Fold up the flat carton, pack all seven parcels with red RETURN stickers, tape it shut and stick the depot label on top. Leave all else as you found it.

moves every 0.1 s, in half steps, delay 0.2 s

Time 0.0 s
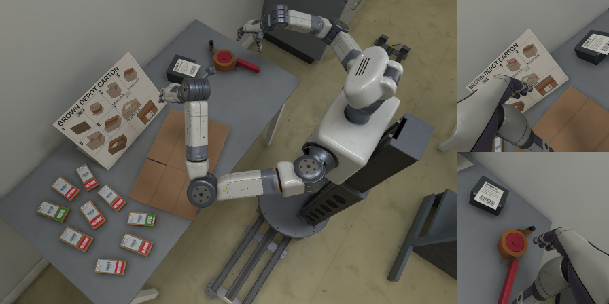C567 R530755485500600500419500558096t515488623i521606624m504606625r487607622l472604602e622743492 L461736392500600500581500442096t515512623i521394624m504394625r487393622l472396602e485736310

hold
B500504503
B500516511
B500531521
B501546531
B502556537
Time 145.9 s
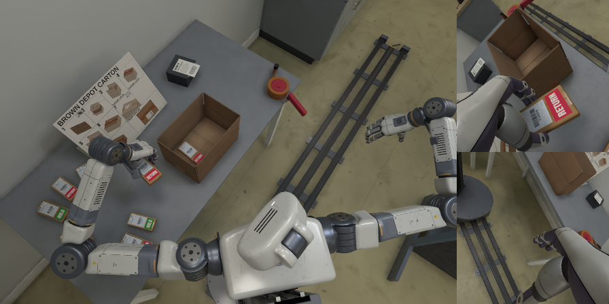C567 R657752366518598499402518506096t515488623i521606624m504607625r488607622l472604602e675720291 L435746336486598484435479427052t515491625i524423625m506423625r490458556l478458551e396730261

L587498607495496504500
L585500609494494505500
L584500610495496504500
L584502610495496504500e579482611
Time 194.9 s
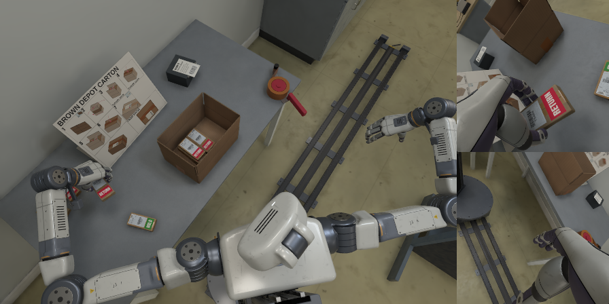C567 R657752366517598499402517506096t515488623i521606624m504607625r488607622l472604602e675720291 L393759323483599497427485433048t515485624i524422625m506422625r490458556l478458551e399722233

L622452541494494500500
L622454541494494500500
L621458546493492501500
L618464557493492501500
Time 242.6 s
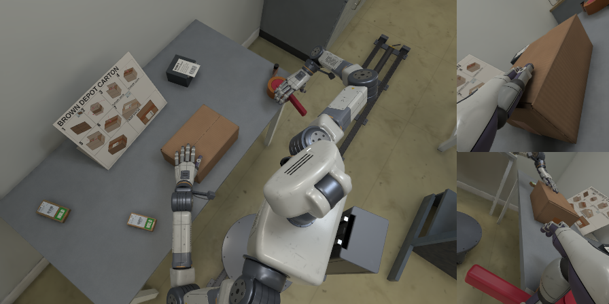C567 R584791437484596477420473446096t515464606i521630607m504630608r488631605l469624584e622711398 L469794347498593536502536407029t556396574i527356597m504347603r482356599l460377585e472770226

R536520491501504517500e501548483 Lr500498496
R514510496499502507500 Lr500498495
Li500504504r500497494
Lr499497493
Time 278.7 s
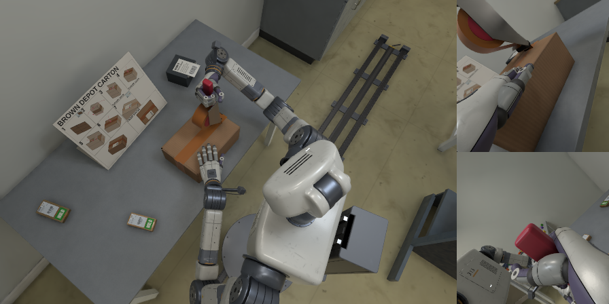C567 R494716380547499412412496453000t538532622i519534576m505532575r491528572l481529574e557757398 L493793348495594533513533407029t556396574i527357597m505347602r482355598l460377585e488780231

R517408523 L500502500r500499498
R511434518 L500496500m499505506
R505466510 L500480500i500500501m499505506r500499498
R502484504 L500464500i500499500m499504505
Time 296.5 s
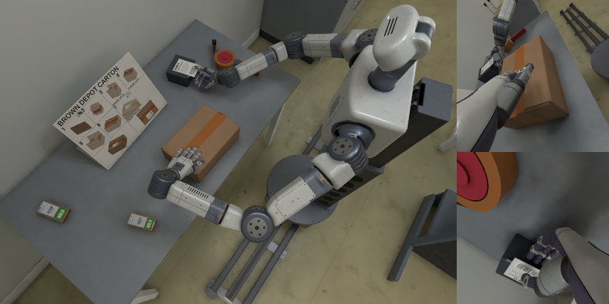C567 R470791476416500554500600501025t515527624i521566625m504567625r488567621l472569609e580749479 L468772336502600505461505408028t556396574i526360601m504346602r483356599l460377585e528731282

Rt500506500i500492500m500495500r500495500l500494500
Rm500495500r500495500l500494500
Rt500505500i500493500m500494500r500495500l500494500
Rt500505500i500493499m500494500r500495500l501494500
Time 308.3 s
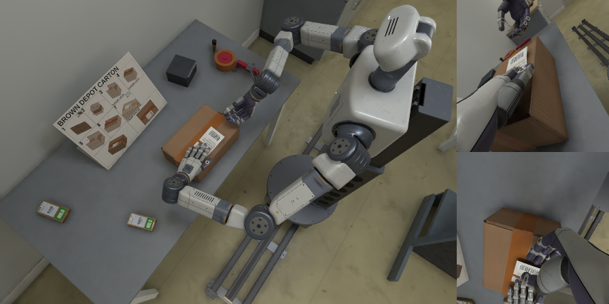C567 R505763399414530460524595519021t515529625i521564625m504565625r488565622l473566609e573733484 L475792347509597524462526411030t556396574i527357597m504346601r482356598l460377585e532743286

R500452500500516500500
R500464500500512500500 Lm500517515r501502502
R498482501 Li501503503r501503503
R496496500 Lm500517516
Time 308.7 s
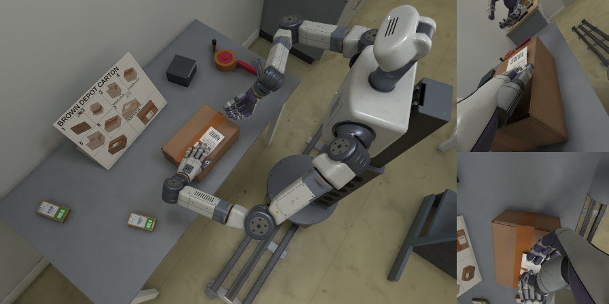C567 R506753399410530469526595516020t515529625i521564625m504565625r488565622l473566609e569730481 L475792347509597524462526411030t556396574i527356597m504346601r482355598l460377585e532743286

Lm500518516r501501501
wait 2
Lm499518516r500501501
R496504500
R493504499 Lm499518517
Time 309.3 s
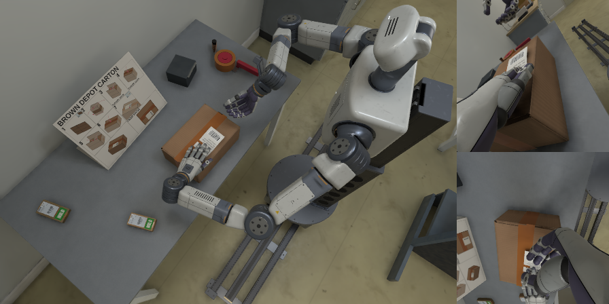C567 R506750400409530472526595516020t515529625i521564625m504565625r488565622l473566609e568728480 L475792347509597524462526411030t556396574i527357597m504346601r483355598l460377585e532743286

Li500503503
hold
hold
R502500508t500494500i500506500m500506500r500506500l500506500 L500498496e496484491
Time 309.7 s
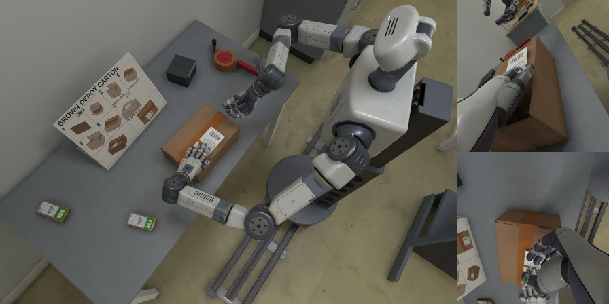C567 R505751399409530472526595516020t515529625i521564625m504565625r488565622l473566609e568728480 L475792347509597524462526411030t556396574i527357597m504346601r482355598l460377585e532743286

R509498518t500482500i500518500m500516500r500518500l500517500 L500476496m500519517
R519494535t500472500i500528500m500528500r500526500l498527498 L500464500i501502503
R528490549t500469499i500531500m500535500r500529501l498529493e536500543 L504464503492500502500i500498498m500513511r500499499
R535488559t500476498i500522499m500525500r500522500l500518494 L512474516m500508506
R538488561t500485498m500514499l501509495 L520486528m500503501
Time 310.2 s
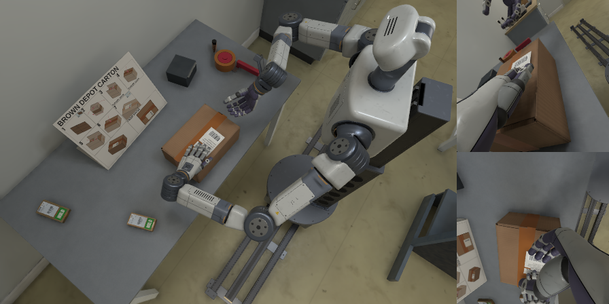C567 R507750403409530472527595516053t515513625i521582626m504581626r487582622l472584610e570728483 L476787347509597521462523411023t556396574i527359600m504356612r483356599l460377585e532741284

R537486562i500504499r500508499l501506497 L520502533m500487489
R537486562 L517516525i500499499m500485487
R536486561 L510530515m500488489
R533488555 L504540505m501494493
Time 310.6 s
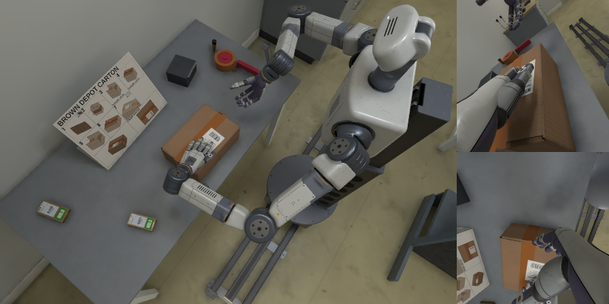C567 R515747415409530472527595516096t515488623i521602625m504606625r487604622l472601604e580726494 L479784351508598519461521410022t556396574i527357597m504361615r482355598l460377585e532740283

R524492542 L500538500
R517494527 L500530500m500499499
R508498512 Lm500501502
L501510502m500501502
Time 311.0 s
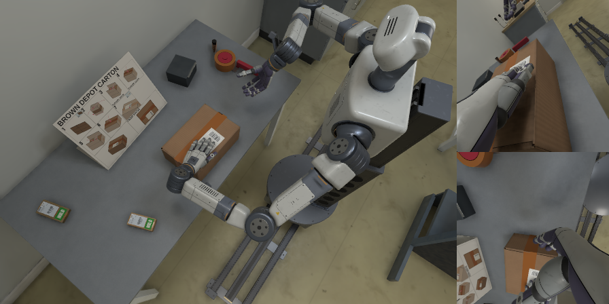C567 R521745426409530472527595516096t515488623i521605624m504607625r487607622l472603603e591724503 L480790353508598520462521410030t556396574i527356597m504346600r482355597l460377585e533743284

L501490502i500502502m500502503r500502502
L501472502i500502503m500504505
L502460504i500502502m500504505r500502502
L506460508i500501501m500502502r499500500
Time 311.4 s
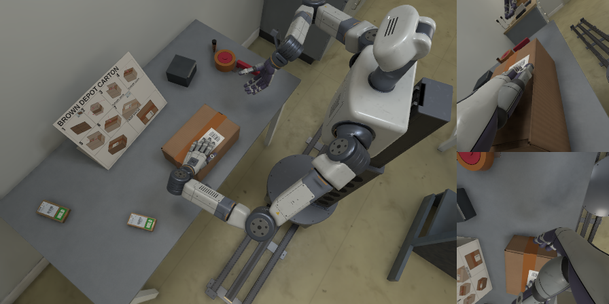C567 R522745427409530472527595516096t515488623i521605624m504607625r487607622l472603603e593723504 L480791353509597521462523411031t556396574i527356596m504344599r482354596l460377585e533744285

L516472519i500500499m500500499r500499500
R500500500 L525488530i500499499
L527506534m500499499e504504498
L523520529r500499499e504506500
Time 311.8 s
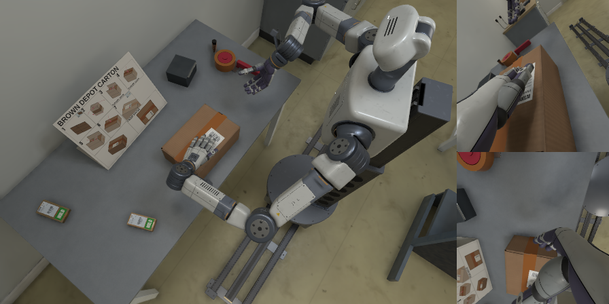C567 R522745427409530472527595516096t515488623i521605624m504607625r487607622l472603603e593723504 L481784355508598519461521410028t556396574i527357598m504348603r482355597l460377585e533741283

L512532516r500499498
L506540508
L501538502
L500532500r500499498
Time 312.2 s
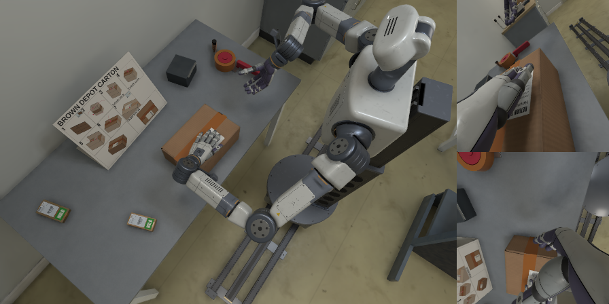C567 R522745427409530472527595516096t515488623i521605624m504607625r487607622l472603603e593723504 L486787361508598519461521410029t556396574i527356597m504347602r482354597l460377585e534743283

L502524499
L502520499r500501501
Lm500504504r499500500
L500516500m500504505r500501501
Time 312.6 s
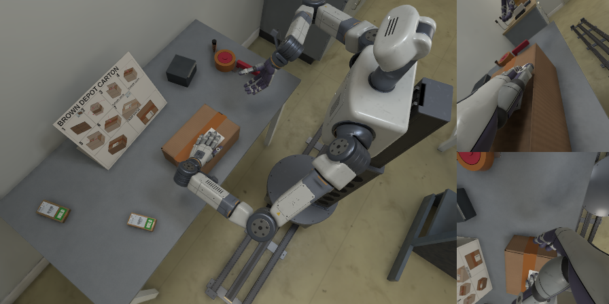C567 R522744427409530472526595516096t515488623i521605624m504607625r487607622l472603603e593723504 L486792361508597522462523411032t556396574i527355595m504344598r483354597l460377585e535745284

Li500503503r499500500
Lm500504505r499501500
Li500504504m500505507r499501500
Lm500506507r499502500
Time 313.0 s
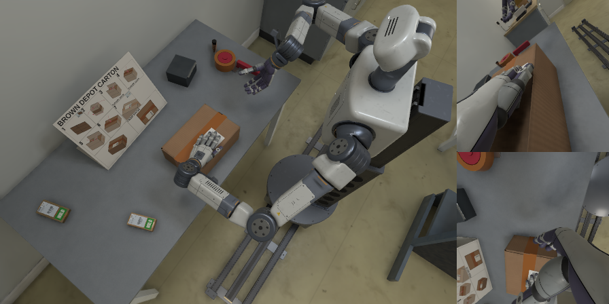C567 R522745427409530472527595516096t515488623i521605624m504607625r487607622l472603603e593723504 L486792361509597523462525411032t556396574i527355594m504344598r483354596l460377585e535745284

Li500503504m500506508r499501499
R499500503 Li500503504m500508508r499501499
Lm500508509r499502499
Li499505506m500509509r500502500
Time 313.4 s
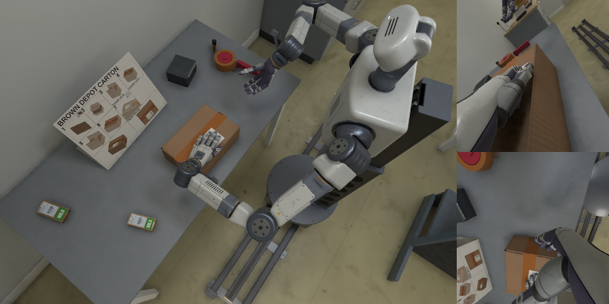C567 R522745427409530472527595516096t515488623i521605624m504607625r487607622l472603603e593723504 L486792361509597523462525411032t556396574i527355594m504343598r482354595l460377585e535745284

Lm500509510r500502501
Li499505506m500509510r501502503
Li499505506r501499502
L501510497i499506506m500509510r501500503
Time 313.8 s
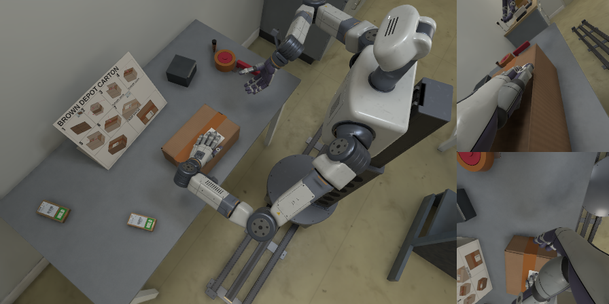C567 R523744427409530472526595516096t515488623i521605624m504607625r487607622l472603603e593723505 L486792361509597523462525411031t556396574i527355595m504344599r482356594l460377585e535745285

L501502497m500510511
L501484497m500510511
R498500501 L499464498i500505505m500510510
L497442493i500503503
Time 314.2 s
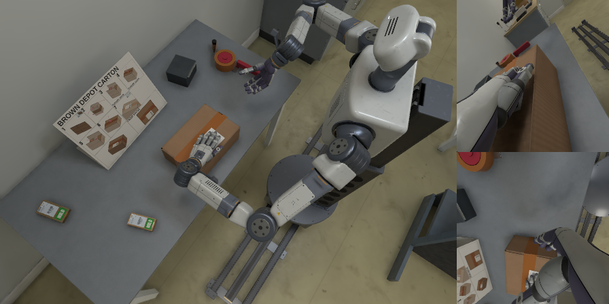C567 R522744427409530472527595516096t515488623i521605624m504607625r487607622l472603603e593723505 L486791361509597523462524411029t556396574i526358598m504346601r482355597l460377585e535745284

L489428487i501497498m500505505
L475426466i500496496m500494494r500499500
L450434437i500496496m500492492
L432444415m500493492
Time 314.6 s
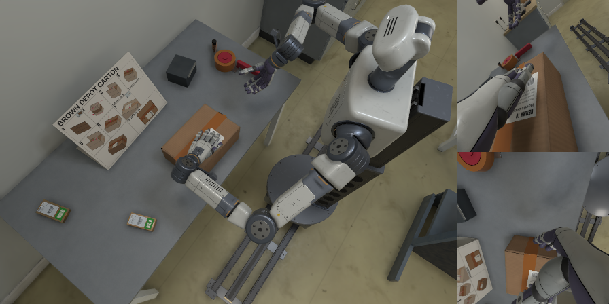C567 R522744427409530472527595516096t515488623i521605624m504607625r487607622l472603603e593723505 L485780359508598519461521410024t556396574i527359600m504355611r483356598l460377585e533741282

L427450408e473458504
L438456421
L458468445
L477482471m500499500
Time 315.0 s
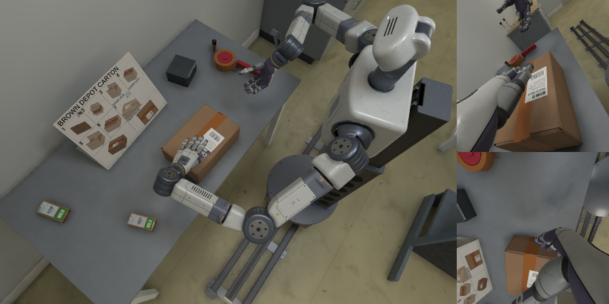C567 R522744427409530472527595516096t515488623i521605624m504607625r487607622l472603603e593723505 L472768343508598520461521410029t556396574i527356597m504347602r483355598l460377585e530734282

L490494489
L496500497
hold
hold
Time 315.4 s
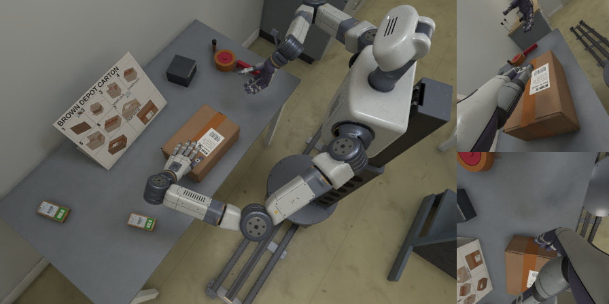C567 R522744428409530472527595516096t515488623i521605624m504607625r487607622l472603603e593723505 L468765338508598519461521410030t556396574i526356597m504346602r483355598l460377585e527731283

hold
hold
hold
hold
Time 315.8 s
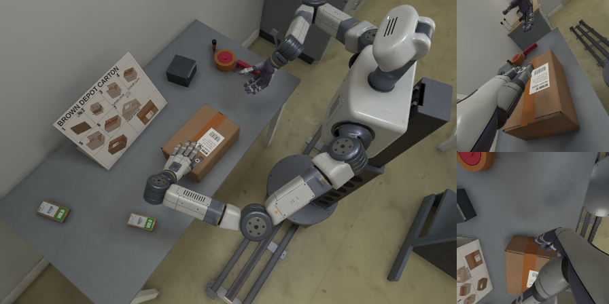C567 R522744427409530472527595516096t515488623i521605624m504607625r487607622l472603603e593723505 L468765338508598519461521410030t556396574i526356597m504346602r483355598l460377585e527730283

hold
hold
hold
hold
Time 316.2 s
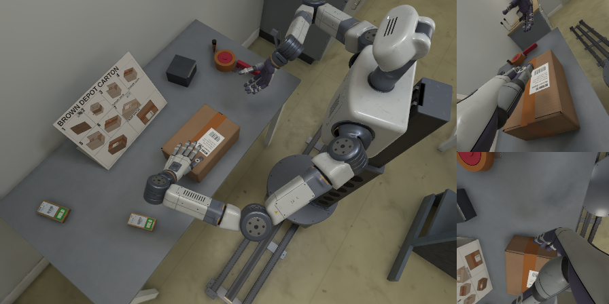C567 R522744427409530472527595516096t515488623i521605624m504607625r487607622l472603603e593723505 L468765338508598519461521410030t556396574i526356597m504346602r483355598l460377585e527731283

done
